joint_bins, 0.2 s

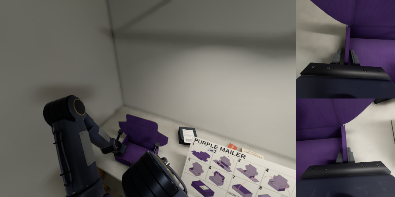R joints -75 73 -32 104 -47 12 107, 419 109 27, 55 -2 -84, -5 -100 0, 9. L joints 27 35 -4 126 -2 -20 -38, 431 349 24, 53 5 -84, -6 -99 -10, 28. Torso joints 529. Base. Camera 54 29 760, 78 27 -57, 33 -94 0

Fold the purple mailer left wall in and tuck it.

128 128 128 128 128 127 128 15 146 123 146 126 112 143 142 20 128 128 128 128
